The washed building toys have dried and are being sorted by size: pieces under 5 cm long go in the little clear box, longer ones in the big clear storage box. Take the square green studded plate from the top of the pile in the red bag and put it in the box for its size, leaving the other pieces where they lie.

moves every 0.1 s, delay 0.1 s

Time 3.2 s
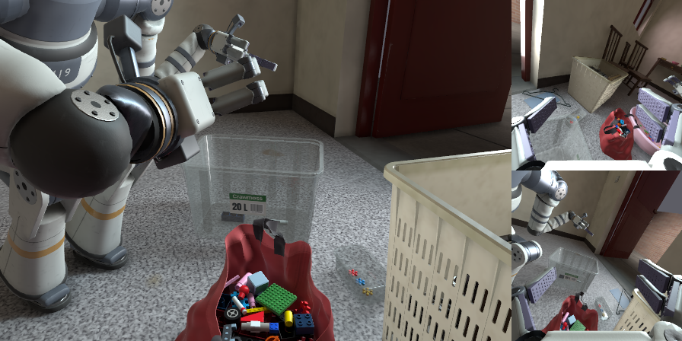C524 R482528357525508597591463480120e412487304 L500533486570519431441461430120e416561492

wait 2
L501499501
L502497502500499499500
L503496503500498497500e506503497
L504494504500497496500e509505494
L505492505500496496500e511505494
L506490507501496495500e512505494
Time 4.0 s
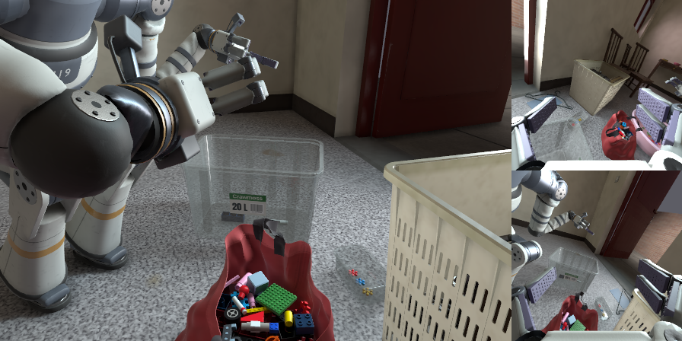C524 R482528357525508597591463480120e412487304 L501531487572516433441463428120e418562491

L506488509501495494500e515505493
L507486510500494493500e517506492
L507485512499492493500e519507490
L507483514499491492500e522507489
L507482516499490491500e525506488
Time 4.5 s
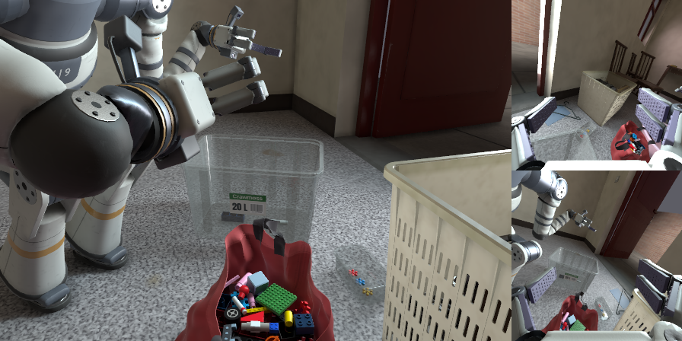C524 R482528357525508597591463480120e412487304 L504525492580509440445469422120e426565487

L506481517499490490500e527505487
L505480519498489490500e529505485
L503479521496487490500e532503484
L501480523495486489500e534502482
L499481526494485489500e536500481
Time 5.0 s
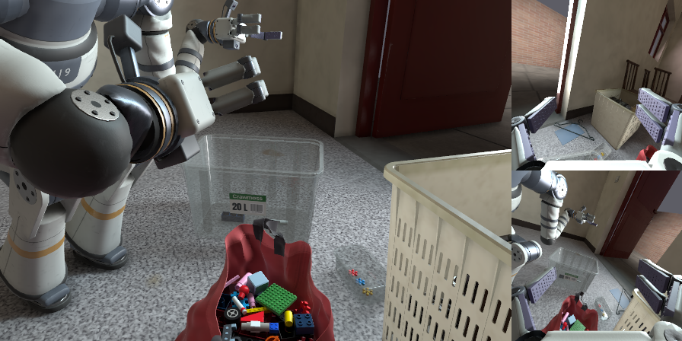C524 R482528357525508597591463480120e412487304 L507515501590493456456475414120e440567481

L496482527492485489500e537497481
L494484529490484489500e540493480
L492487529489483489500e541490479
L489491530487482489500e542487478
L487496531485482490500e543483478
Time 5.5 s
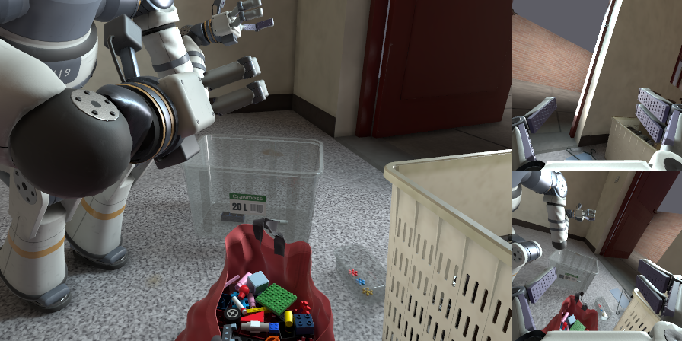C524 R482528357525508597591463480120e412487304 L504506515594471485475469408120e460565472

L485501530482483490500e543478478
L484506528480483490500e543474478
L484513525477484490500e543470478
L486521521475485490500e542465479
L487528517472486490500e540460480
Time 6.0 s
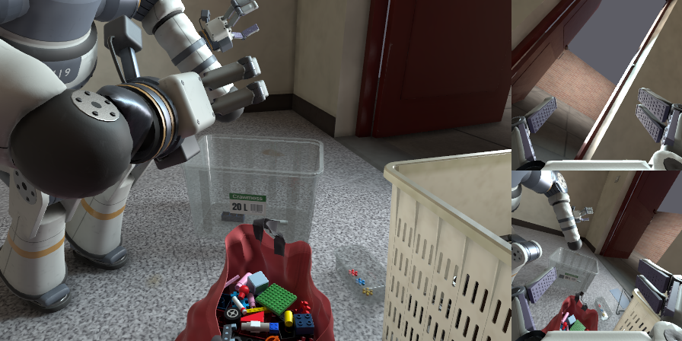C524 R482528357525508597591463480120e412487304 L496508530586456525494443418120e481554461

L490535511469488490500e538455481
L494542504466489491500e535450483
L500549495463491491500e531446485
L506554484460494491500e528442488
L514557470457497491500e523439492
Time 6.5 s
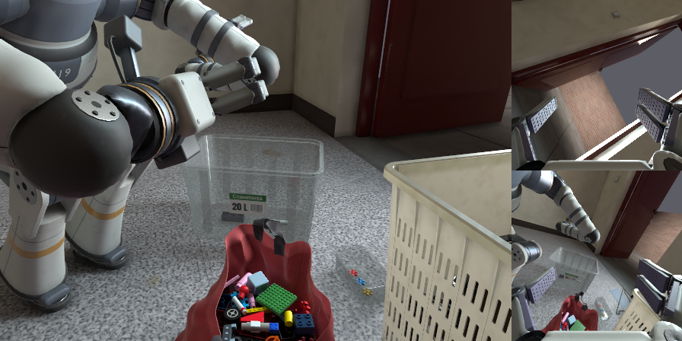C524 R482528357525508597591463480120e412487304 L491527534569467564494409459120e500530452

L522556456455499491500e518435496
L527552443452500489500e514432502
L522549436449496488500e511434519
L505546442449486490500e508445543
L483542460455476495500e504466561
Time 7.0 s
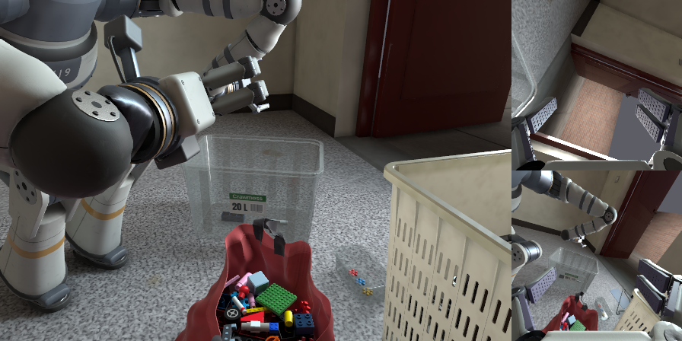C524 R482528357524508597591463480120e412487304 L501555510562513578473411536120e509497453

L467538475462470500500e499486571
L460534479467467504500e493498573
L460530475468466505500e487503573
L466523469468466504500e480505572
L474516463467466503500e472509570
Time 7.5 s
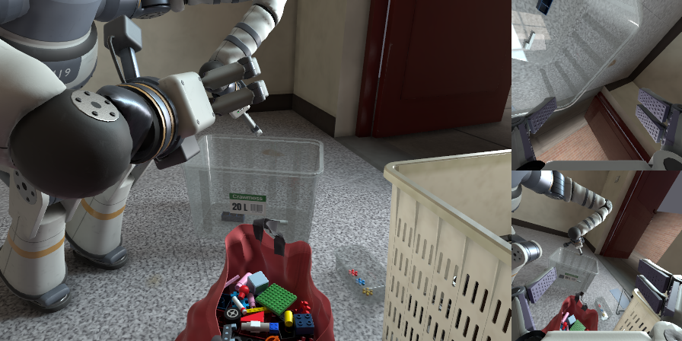C524 R482528357525508597591463480120e412487304 L488573493522563574441448562120e507489485

L485508459467467502500e465511568
L495500459467468500500e459513562
L504492461468468498500e453516559
L512484464468468496500e448519553
L519477470468469494500e443521547
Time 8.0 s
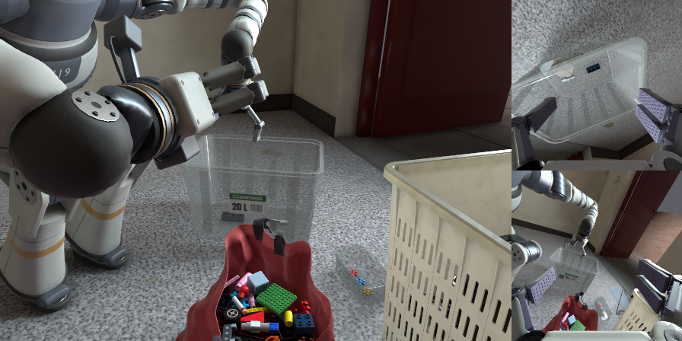C524 R482528357524508597591463480120e412487304 L483575472492595531410480539120e490494517

L525472478469469492500e440522540
L527467486470470491500e437522533
L525465492469470492500e434523525
L514467485464471497500e433522519
L499475469458477505500e445515510
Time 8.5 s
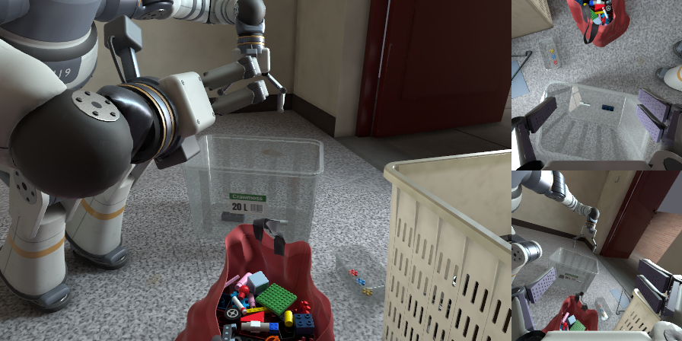C524 R482528357524508597591463480120e412487304 L496559462505597475400503491120e460505535

L489479453456485510500e464504506
L488478446459491511500e487493504
L493474447463493510500e507488500
L502471452467493508500e519485499
L512469456471492505500e529486496
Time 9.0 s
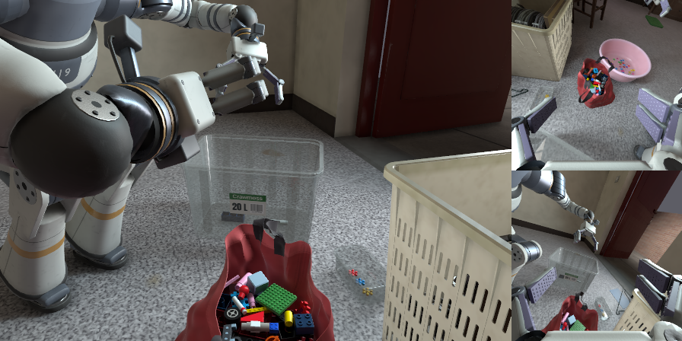C524 R482528357524508597591463480120e412487304 L494546440509560421407476471120e447505538

L521468460475490502500e536488492
L527470463480488500500e540491488
L531475465484486499500
L531482468489485499500
L529492471494485500500
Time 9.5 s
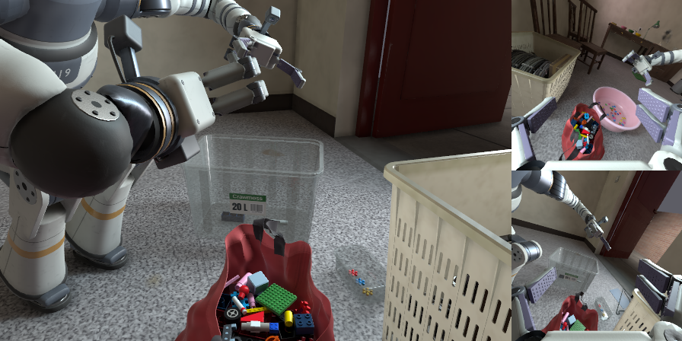C524 R482528357525508597591463480120e412487304 L506530420524525406413463468120e466499534

L526503474499484502500
L523512478503484503500e537505474
L517521483507485504500
L512528486511487505500
L506534489514489506500
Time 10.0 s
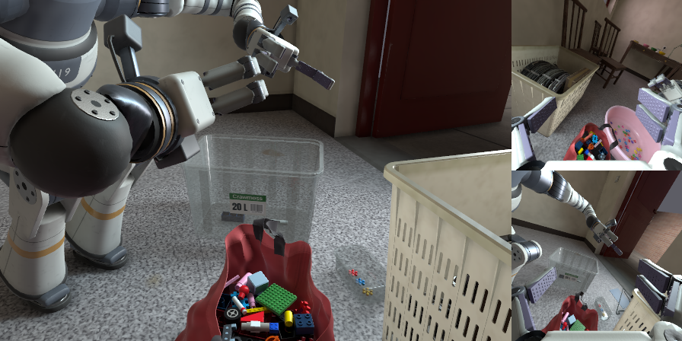C524 R482528357525508597591463480120e412486304 L519530407546524415424461448120e485499521

L500536492516490506500e525508470
L494537495517492506500e521511472
L490536498518495506500e517511474
L487533500518497506500e515508475
L485531502519498506500e513509475
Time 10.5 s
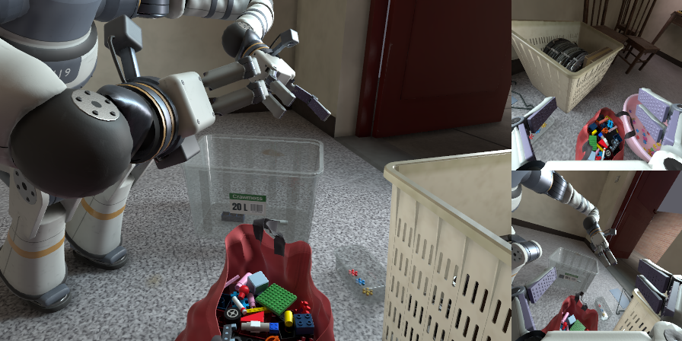C524 R482528357525508597591463480120e412487304 L519547403555549432437471428120e497503507

L483527503518499505500e511510477
L483524504516501505500e508509479
L483521504515501504500e508508481
L484517505514502504500e506507483
L485514505512502503500e505506485
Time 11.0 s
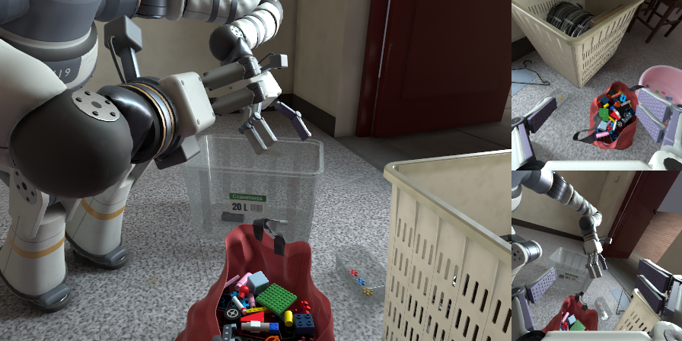C524 R482528357525508597591463480120e412487304 L511560404550571451439488422120e503507496

L487512505510502503500e504505488
L489509503508502502500e503504490
L492506503507502502500e502503492
L495504502
L497503501502500501500
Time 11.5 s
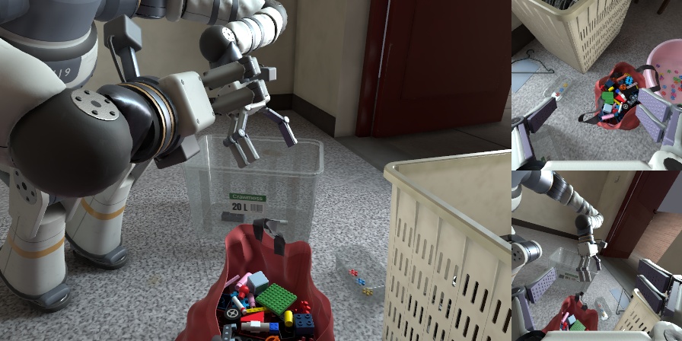C524 R482528357525508597591463480120e412487304 L505566406545581462436499423120e505510490

hold
L500500500
hold
hold
L501504494500500500460
L502510486501500500460
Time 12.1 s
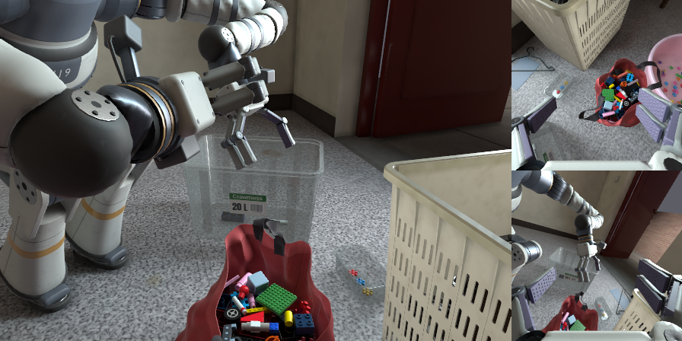C524 R482528357525508597591463480120e412487304 L504566407544582463436500423120e505510489

L503520474501500501460
L504527464
L505532457501501501500
L505535456501501501464
L504541463501501502500
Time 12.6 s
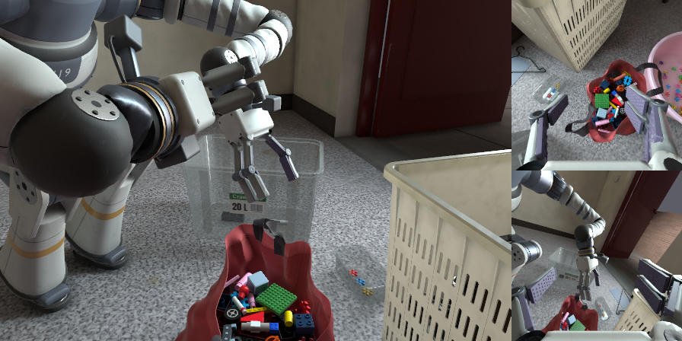C524 R482528357525508597591463480120e412487304 L506577393543583465436501423080e507516474

L502546472501500503500
L501546484501500503500
L500541493501501503500
L500529499
L499518500500501501500
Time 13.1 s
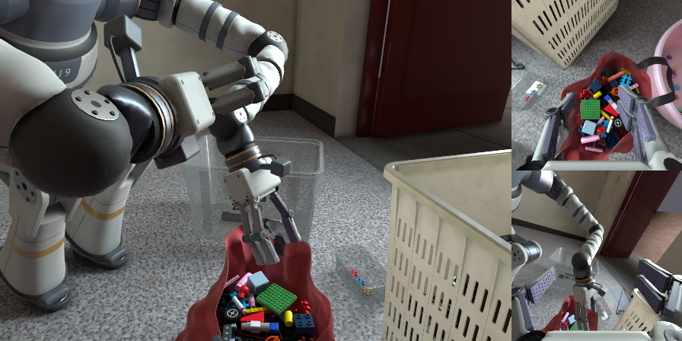C524 R482528357525508597591463480120e412487304 L508599380539586468436500423069e503527460

L500509501500500501500
hold
L500500500
hold
hold
L503515503500500500497
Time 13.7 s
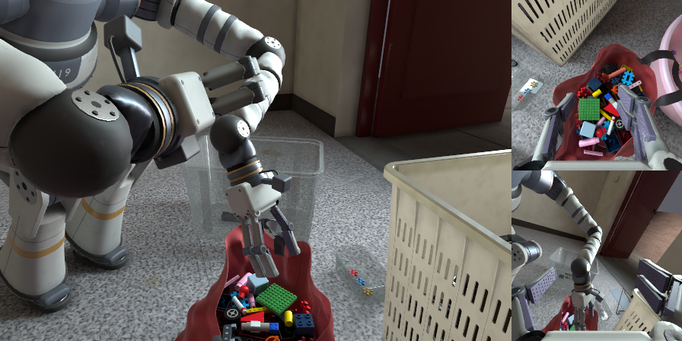C524 R482528357525508597591463480120e412487304 L508604380538587468436500423069e502529459

L507531506
L508542508
L507542508499501500497
L505538506499501500497
L503531504
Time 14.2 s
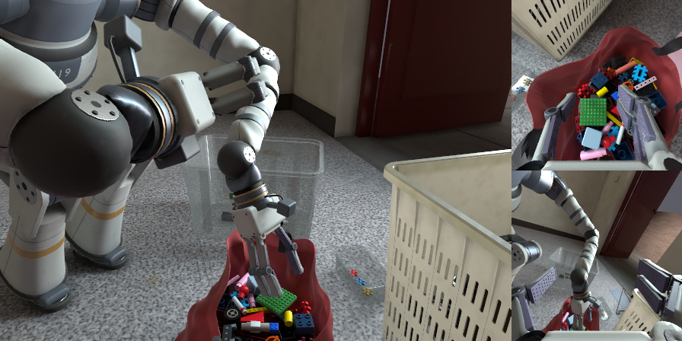C524 R482528357525508597591463480120e412487304 L510618383538587468436499423066e498535459

L500520501
L500513500
hold
L500502500
hold
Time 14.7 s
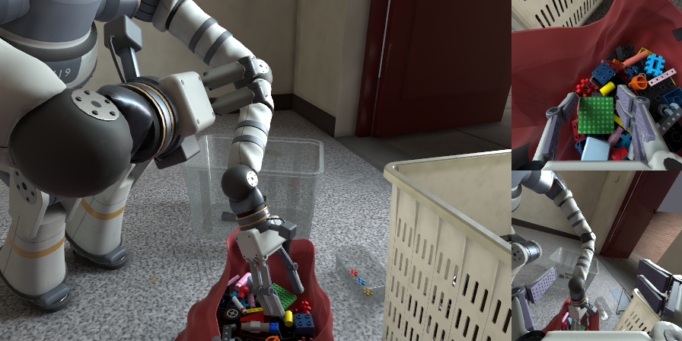C524 R482528357525508597591463480120e412487304 L511628383537587467436499424066e495539457

hold
L500500500500500500486
hold
hold
hold
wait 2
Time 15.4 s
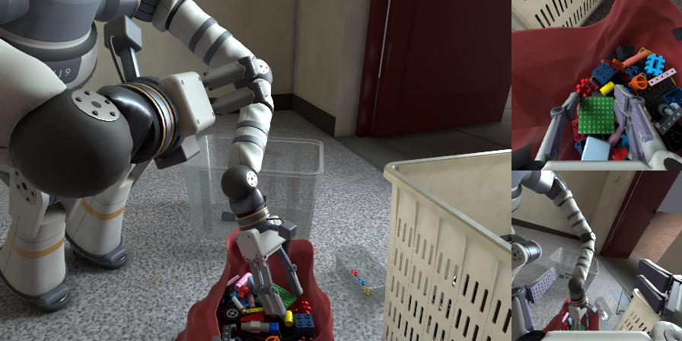C524 R482528357525508597591463480120e412487304 L511628384537587467436499424057e495539457

L501497500
L502492499500500500494
L503483497
L504472494
L503463492
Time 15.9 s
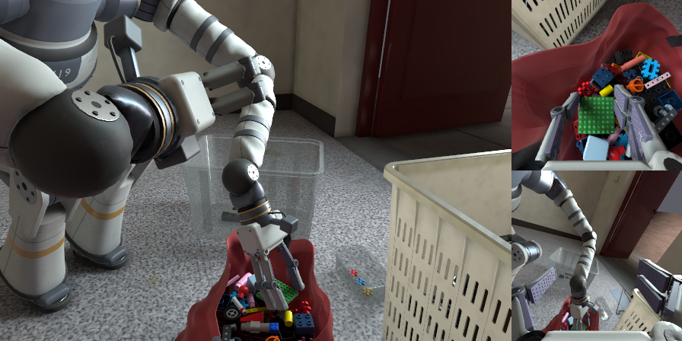C524 R482528357525508597591463480120e412487304 L512624383538587467435499424057e496538458

L498457490
L495455491
L495454494
L497453500500500499500e510481508
L498454509499500497500
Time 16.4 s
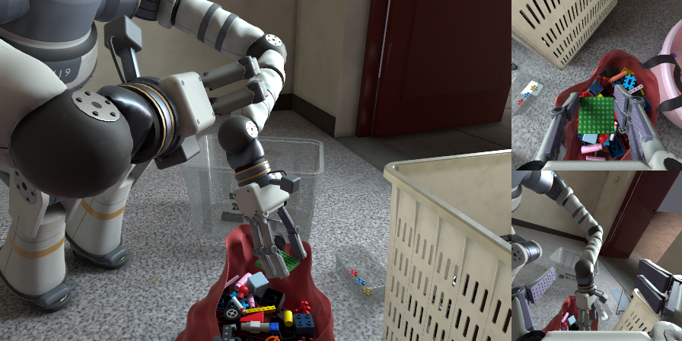C524 R482528357524508597591463480120e412487304 L511601379538586467435499424057e502527459

L499462514497500496500
L499473514497499496500
L499485510498499497500
hold
hold
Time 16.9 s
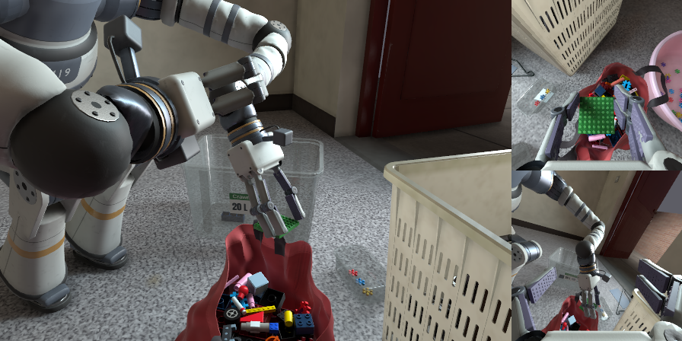C524 R482528357525508597591463480120e412487304 L510586385543583464436500423057e506521467

hold
L500500500
hold
Le496511504
Le491522508
Le487528510
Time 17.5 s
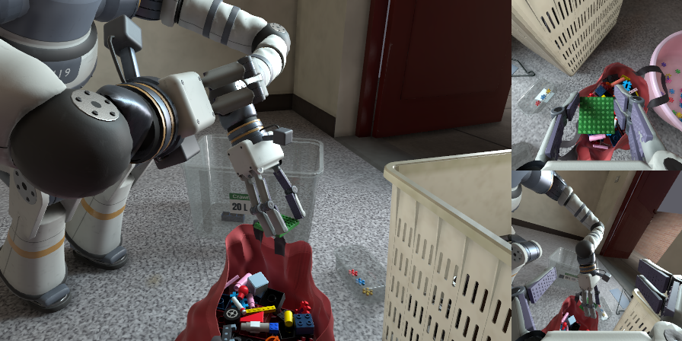C524 R482528357525508597591463480120e412487304 L510586385543583464436500423057e505522468

Le485528509
L500500501e485526508
L500499507500501500500e490516511
L500498515500502500500
L500496530500503500500
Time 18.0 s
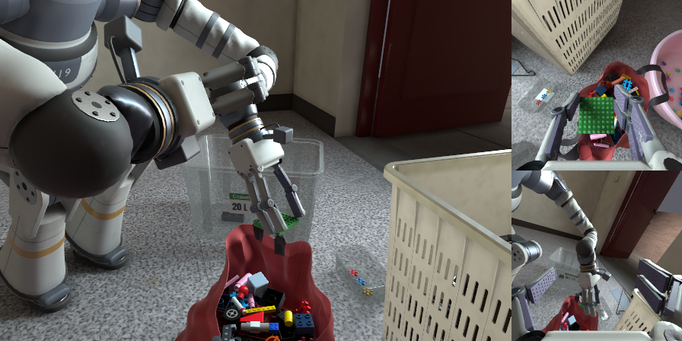C524 R482528357525508597591463480120e412487304 L510586387542583464435500424057e499534473

L499494543500504500500
L499493553501505500500
L499494557501506501500
L499494557501506501500
L499494558501506501500
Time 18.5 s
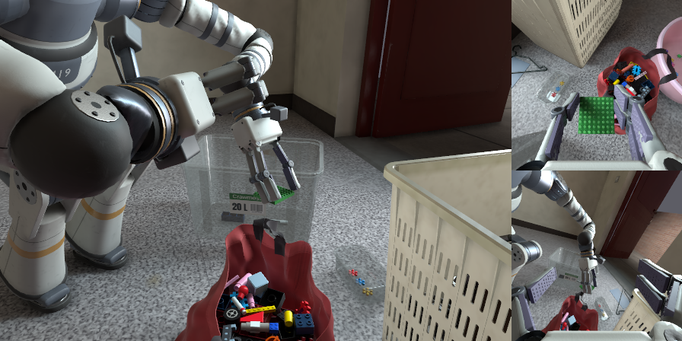C524 R482528357525508597591463480120e412487304 L509583410539583460429500430057e497526496

L499494558501505501500
L499494559501505501500
L499495559501505501500
L499495558501506501500
L499496558501506501500
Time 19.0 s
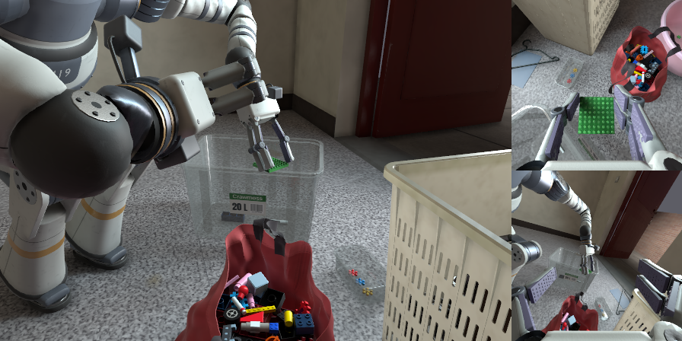C524 R482528357524508597591463480120e412487304 L508579440535584458422500437057e482505523

L498497558501506501500
L498500558501505501500e469455513
L499503557500505501500
L499512555501505501500
L499522551501505500500
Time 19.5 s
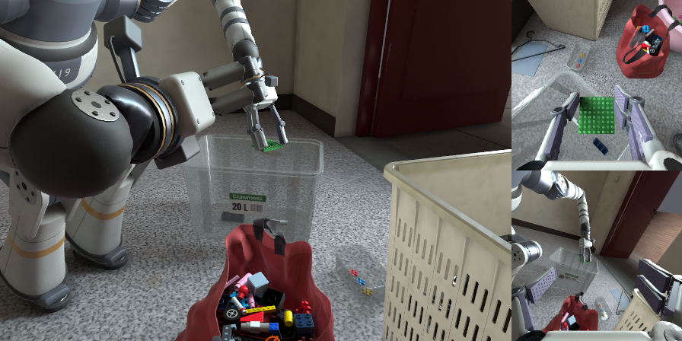C524 R482528357525508597591463480120e412487304 L507579469529584455416499445057e465482532

L496536540502504500500
L494546529
L494551517502501501500
L495551507
L494551502
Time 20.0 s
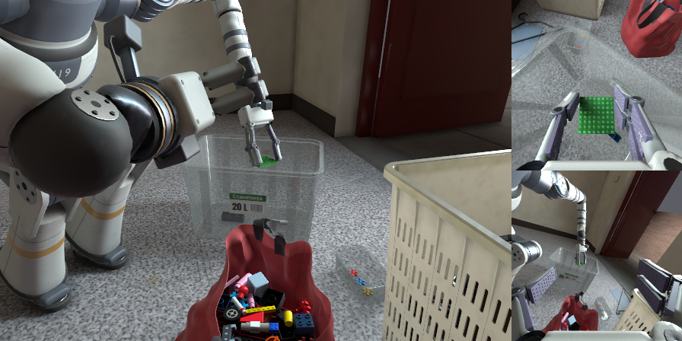C524 R482528357525508597591463480120e412487304 L504600485526585455414500450057e469487532

L495552500502500500500
L494554502503500500500
L493555503
L493553504
L494549503
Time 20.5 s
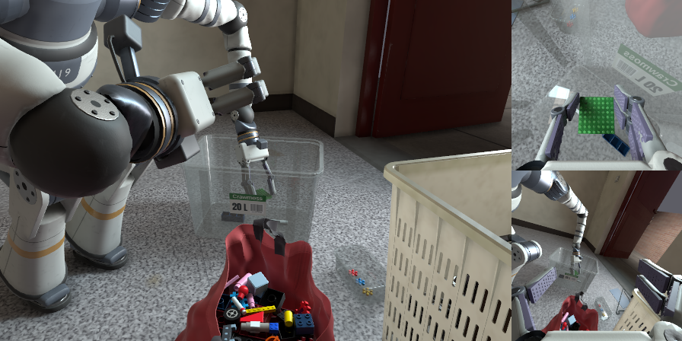C524 R482528357525508597591463480120e412487304 L501627485525586456413500450057e479509524

L494543502
L495537501
L497530500
L499524500
L499518500
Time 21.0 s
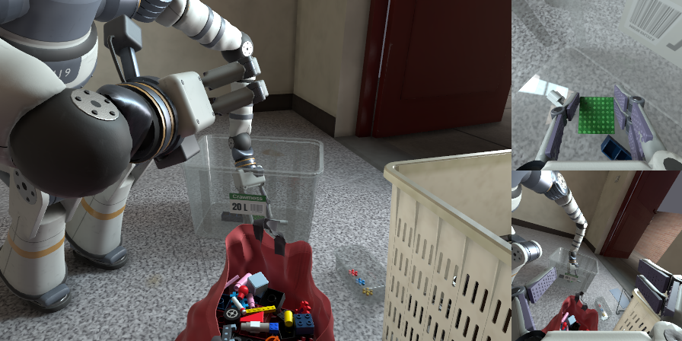C524 R482528357525508597591463480120e412487304 L499647486525586456413500450057e484528512

L499512501
L500506500
hold
hold
L500501500500500500512
hold
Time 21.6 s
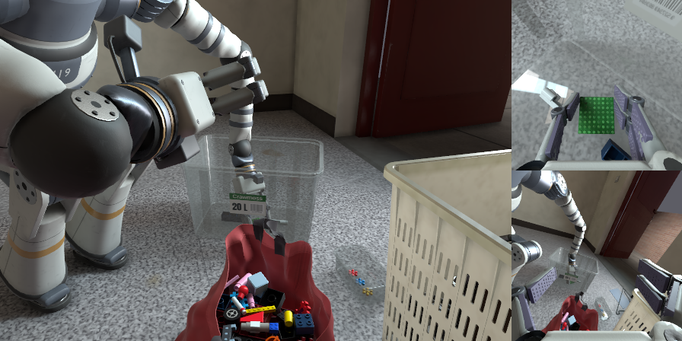C524 R482528357525508597591463480120e412487304 L499651486525586456413500450057e483534509

hold
hold
hold
hold
L500499500
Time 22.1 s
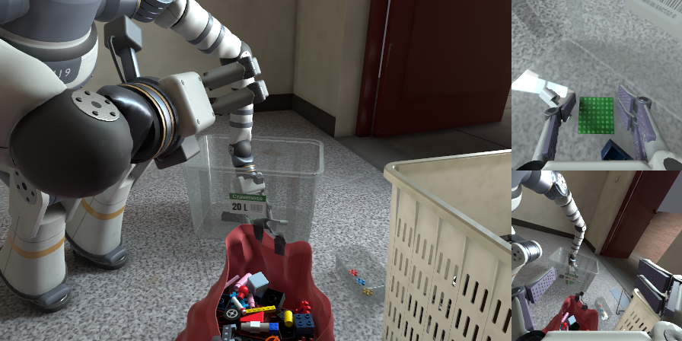C524 R482528357525508597591463480120e412487304 L499651486525586456413500450069e483534508

L500494500
L500487501
L501474501
L502462500
L504453498
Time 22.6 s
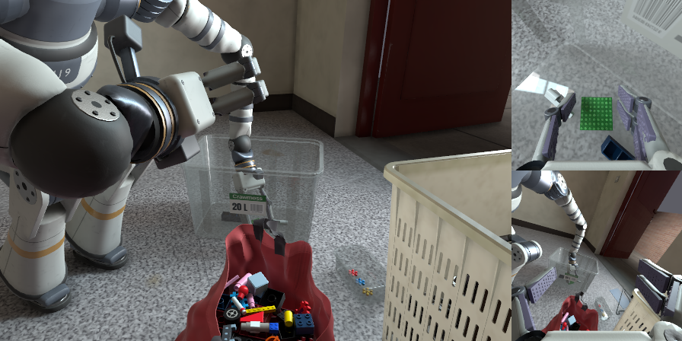C524 R482528357524508597591463480120e412487304 L499646486525587457414500450069e484528512

L506449497
L507446497
L507446497
L506448497
L505451497498500500500
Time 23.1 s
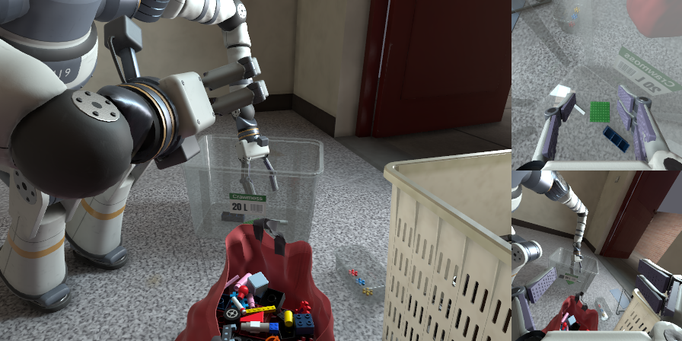C524 R482528357524508597591463480120e412487304 L502620486525587457414501450069e477505527

L504454497
L505456498498500499500
L505456498
Re497505497 L505457498497501500500e508453487
L505460498e510453481
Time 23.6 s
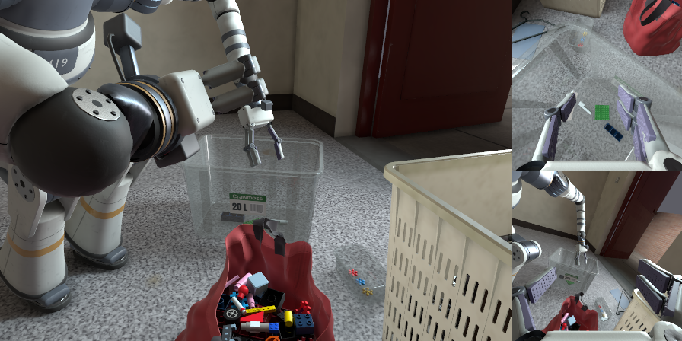C524 R482528357524507597591463480120e413485306 L505595485528586457414502449069e467487533

Re495505493 L503465496e509458479
L501473493e504470483
L501489498e499488493
hold
hold
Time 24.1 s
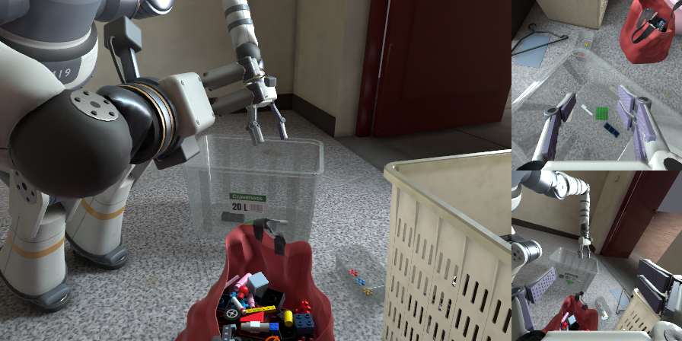C524 R482528357525508597591463480120e411487304 L507582484527585455414500450069e470471527

hold
L500500500
hold
hold
hold
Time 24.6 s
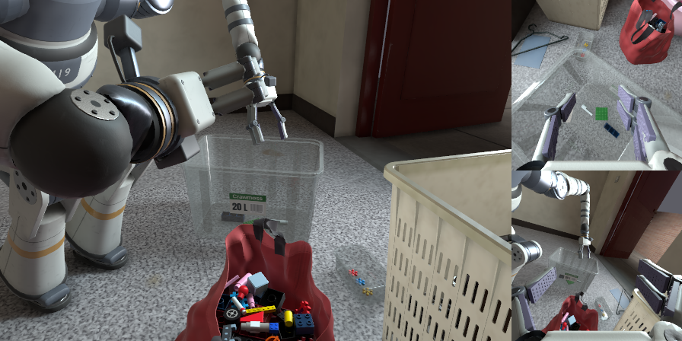C524 R482528357525508597591463480120e411487304 L507582484527585455414500450069e470471527

hold
hold
hold
hold
hold
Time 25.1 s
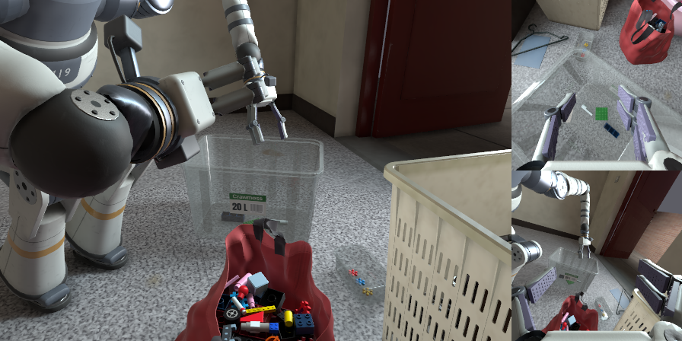C524 R482528357525508597591463480120e411487304 L507582484527585455414500450069e470471527

done
